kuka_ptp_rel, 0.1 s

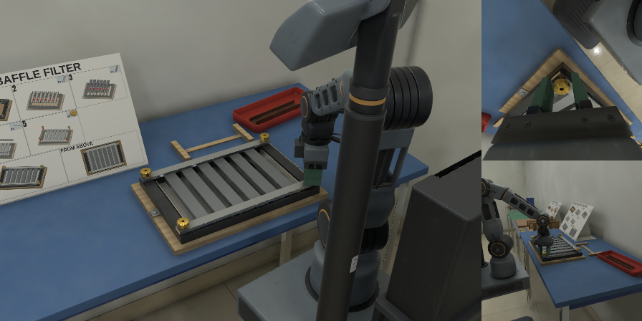R joints 24 -17 143 0 55 105, 275 -97 49, -1 0 -100, -77 64 1, 33. Torso joints 394. Base. Camera -436 638 766, 67 -49 -56, -59 -81 1

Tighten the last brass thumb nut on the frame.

PTP_REL {A1 -0.04, A2 -0.03, A3 0.03, A4 -0.37, A5 -0.03, A6 -11.42}
